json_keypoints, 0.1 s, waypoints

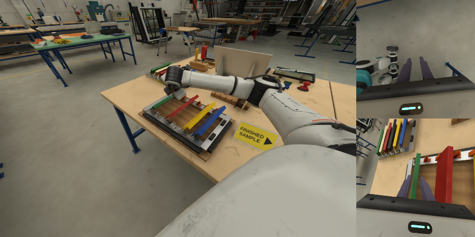R 646 -359 126, 62 -35 -70, -78 -22 -58, 31. L 391 350 167, 0 0 -100, 97 22 0, 29. Base. Head -34 43. Camera 138 -47 488, 60 -41 -68, -57 -82 0
{"right": {"points": [572.2, -317.4, 210.4, 666.5, -353.8, 140.9, 626.4, -365.1, 111.2]}, "left": {"points": [390.6, 350.3, 287.5, 414.4, 355.3, 167.4, 366.7, 344.4, 167.5]}, "base": [0.0, 0.0, 0.000], "head": [-0.601, 0.750]}

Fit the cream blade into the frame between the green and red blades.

{"right": {"points": [524.7, -396.2, 245.8, 611.4, -436.0, 168.6, 568.5, -447.8, 143.4]}, "left": {"points": [390.5, 350.7, 287.7, 415.0, 355.3, 167.8, 367.3, 344.3, 167.6]}, "base": [-0.2, 0.1, 0.000], "head": [-0.599, 0.750]}
